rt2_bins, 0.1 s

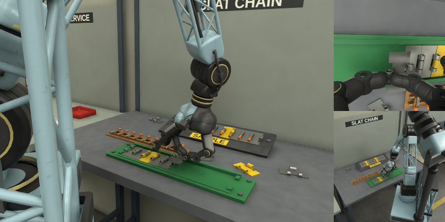R 318 -410 55, 16 15 -98, 68 70 22, 4, tips 0 -15 159, 30 96 176, 0 12 161, -30 95 177. Camera -375 -205 394, 95 -19 -26, -19 -98 2

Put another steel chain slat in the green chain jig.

0 126 128 126 128 128 128 255 128 128 128 128 128 128 128 128 128 128 128 128
